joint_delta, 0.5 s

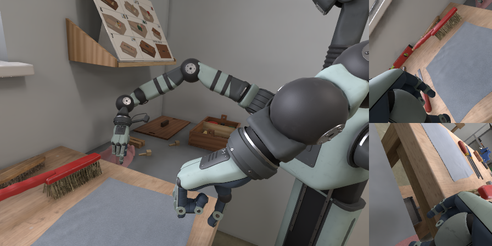R joints 119 34 -2 65 -37 -51 -71, 561 -332 867, -1 0 -100, 34 94 0, 28, tips 12 11 104, 13 68 105, 5 36 63, -8 34 55. L joints 152 35 33 107 27 -21 -49, 523 166 1036, 1 0 -100, -81 58 0, 20, tips 13 -17 105, 13 -62 105, 5 -36 63, -8 -34 55. Torso joints 664. Base. Camera 656 378 1259, -39 -86 -32, -92 38 10

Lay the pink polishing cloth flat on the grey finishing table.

R312543692241557340442500t500500500i500500500m500501500r500500500 L501500500501501500500499t500500500i500500500m500500500r500500500
